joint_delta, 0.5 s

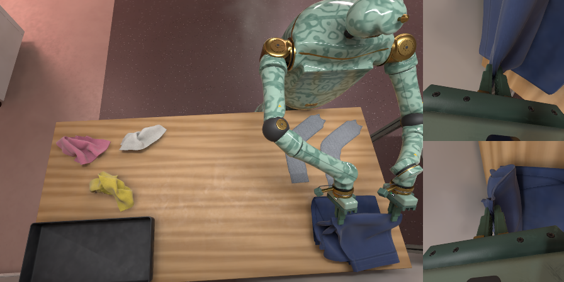R joints 98 13 -102 75 -153 67 147, 701 -32 143, 73 7 -68, -67 -8 -73, 6. L joints 65 24 -49 86 49 -89 -21, 701 178 139, 72 1 -69, -69 0 -72, 7. Torso joints 281. Base. Camera 721 -524 1108, -36 2 -93, 6 100 0

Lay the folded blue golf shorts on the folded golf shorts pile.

R491512477550520523518499 L465526484552541452543498 T499
